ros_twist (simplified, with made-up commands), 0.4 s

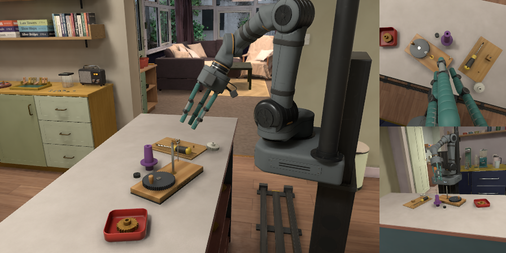R 387 169 187, 40 33 -86, 89 -38 27, 38. Base. Camera -56 1077 520, 42 -85 -33, -90 -43 -2

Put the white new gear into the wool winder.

twist: {linear: {x: -0.007, y: -0.205, z: -0.104}, angular: {x: -0.12, y: 0.29, z: -0.52}}
gripper: {position: 0.038}
cmd_vel: {linear: {x: 0.000, y: 0.000}, angular: {z: 0.000}}
